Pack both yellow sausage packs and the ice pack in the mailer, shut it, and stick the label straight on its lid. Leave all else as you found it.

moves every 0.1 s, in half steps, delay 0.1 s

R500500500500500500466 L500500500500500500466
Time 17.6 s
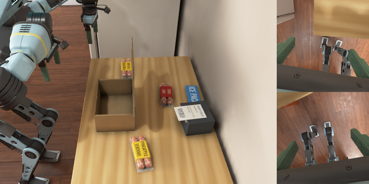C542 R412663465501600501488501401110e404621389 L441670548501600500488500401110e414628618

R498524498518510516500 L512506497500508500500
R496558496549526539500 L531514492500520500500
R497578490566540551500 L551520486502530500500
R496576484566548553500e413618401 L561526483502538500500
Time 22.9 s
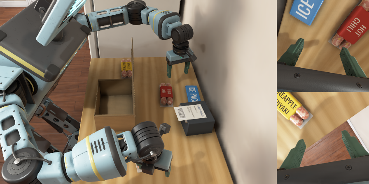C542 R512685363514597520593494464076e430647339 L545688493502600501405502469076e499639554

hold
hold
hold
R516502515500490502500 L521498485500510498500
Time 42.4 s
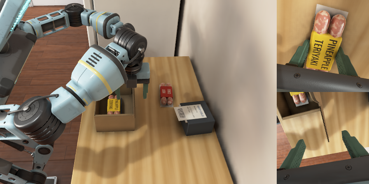C542 R494649410500600509600499503076e438623360 L485705526501600500400501494052e419648567

hold
R502502500500500500500
hold
hold
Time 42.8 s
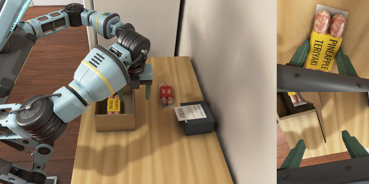C542 R496650410500600509600500504076e438623362 L485705526501600500400501494052e419648567

hold
hold
hold
R502502502
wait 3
L498480498
L494452492498502500500
L489428474490508496500
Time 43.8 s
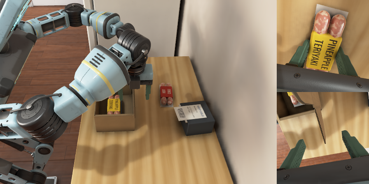C542 R496650410500600509600500504076e438623362 L485705526500600500400500494052e419648567

L480422455486512491500
L473428435482514487500e483474513
L467438421481516485500e488476510
L470444411485512485500
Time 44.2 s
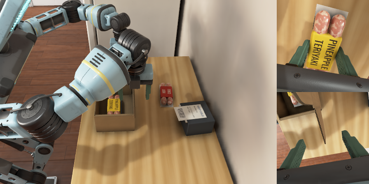C542 R496650410500600509600500504076e438623362 L480689517506599491400506501052e417643569

L474452407490508488500
L484454403498500490500
L490462404504492492500e540468448
L496468402510488494500e549460428
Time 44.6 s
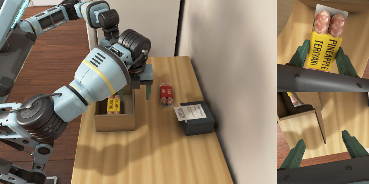C542 R496650410500600509600500504076e438623362 L475678498515597483401516506052e419639565

L498476400514486499500e554460410
R500498500 L500488398514488505500e554468396
L500500398512490508500e548478392
L500510398509494514500e542492390
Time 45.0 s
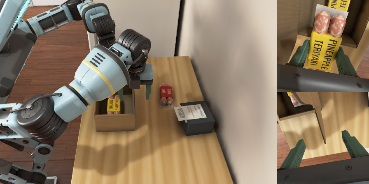C542 R496650410500600509600500504076e438623362 L474673476517598494401517499052e430631547

L498516402507496518500e534500391
L497520416503500518500
L499518434501502516500
L499510464
